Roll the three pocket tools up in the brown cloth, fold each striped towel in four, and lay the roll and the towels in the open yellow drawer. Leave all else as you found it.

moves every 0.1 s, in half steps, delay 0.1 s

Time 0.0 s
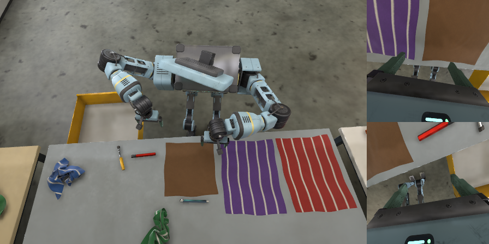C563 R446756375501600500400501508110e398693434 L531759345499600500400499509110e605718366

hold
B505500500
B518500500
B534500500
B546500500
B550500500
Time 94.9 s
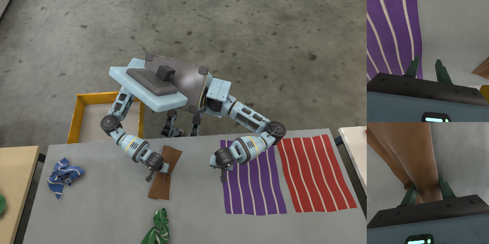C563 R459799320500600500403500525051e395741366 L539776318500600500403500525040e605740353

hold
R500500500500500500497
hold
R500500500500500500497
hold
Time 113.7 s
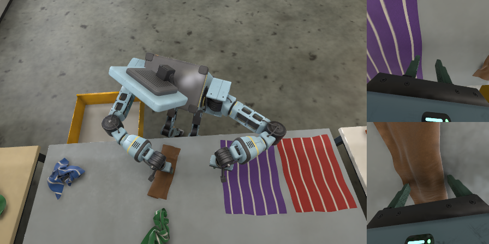C563 R462798321500600500402500522094e398740365 L539776318500600500403500525040e605740353

R500512500
hold
R500502500
hold
hold
R497500499500500500494
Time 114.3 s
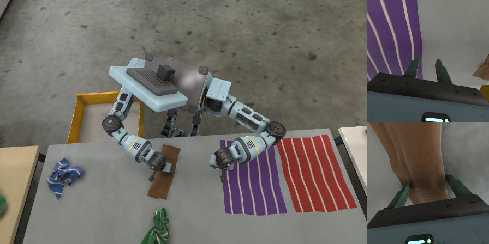C563 R462799321500600500402500522094e398740365 L539776318500600500403500525040e605740353

R496500500
R496500500500500500494
R497500502
R497500502500500500494
R496500500
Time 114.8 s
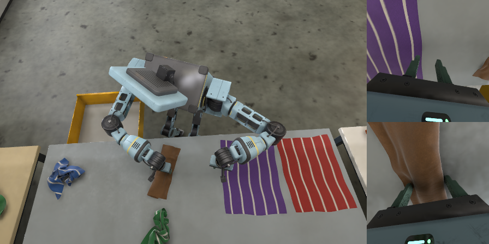C563 R461799321500600500402500522076e397740366 L539776318500600500403500525040e605740353

R496500500500500500494
hold
R498500501500500500494
hold
R500500500500500500494
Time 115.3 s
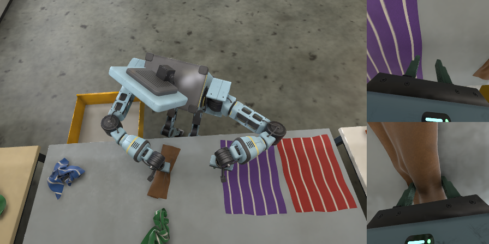C563 R461799321500600500402500522064e396740366 L539776318500600500403500525040e605740353

hold
R497500499500500500494
hold
R500502500500500500494
hold
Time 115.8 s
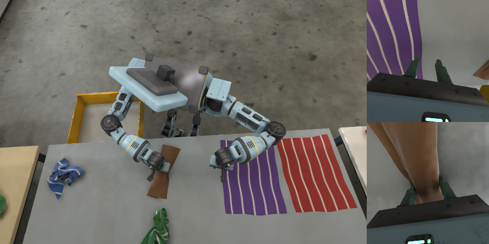C563 R460799321500600500402500522046e396740366 L539776318500600500403500525040e605740353

R500500500501500502497
hold
hold
hold
R500500500499500498494
